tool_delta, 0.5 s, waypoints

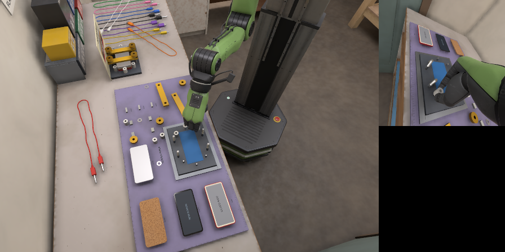R 30 671 396, 0 100 0, -33 0 -94, 4, tips 15 32 124, 16 58 126, 7 44 67, -10 41 59. Base. Camera 728, 0 86 51, 100 -1 0

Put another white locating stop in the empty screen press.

R500500508500500500496t500507498i501492498m500500501r500500500 B500500500
